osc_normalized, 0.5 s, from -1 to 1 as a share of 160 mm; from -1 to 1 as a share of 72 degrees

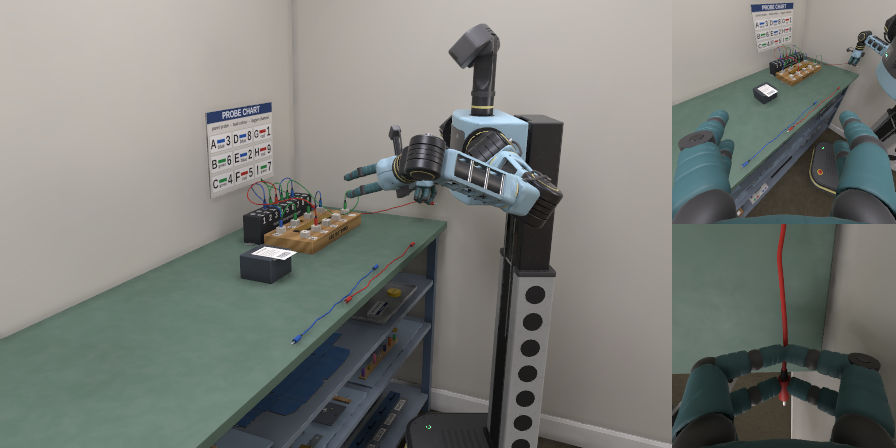R 119 -580 68, 0 0 -100, -44 -90 0, 0, tips 19 -5 107, 19 6 108, -19 10 107, -19 -10 108. L 361 461 392, 31 -86 -40, -94 -34 0, 112, tips 19 66 131, 19 -66 131, -19 -66 131, -19 66 131. Base. Camera 443 1759 685, 1 -96 -28, -100 -1 0

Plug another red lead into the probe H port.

[0.092, 0.104, 0.125, 0.013, -0.021, 0.041, 1.00, 0.000, 0.000, 0.000, 0.000, 0.000, 0.000, 0.000, 0.000, 0.000, 0.000, 0.000, 0.000, 0.000, 0.000, 0.000, 0.000, 0.000, 0.000, -1.00, 0.000, 0.000, 0.000, 0.000, 0.000, 0.000, 0.000, 0.000, 0.000, 0.000, 0.000, 0.000, 0.000, 0.000, 0.000]
